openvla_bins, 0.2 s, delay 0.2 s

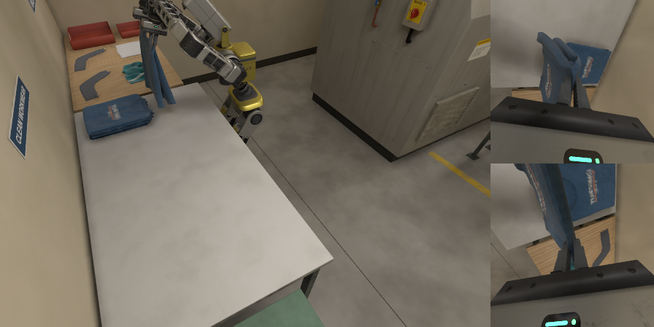R -544 -689 1484, -31 77 56, -84 6 -54, 8. L -456 -565 1361, -31 77 55, -84 6 -55, 7. Base. Camera 973, -1 -70 -71

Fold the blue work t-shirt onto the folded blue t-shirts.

125 130 129 128 128 128 18 125 130 129 128 128 128 11 128 128 128
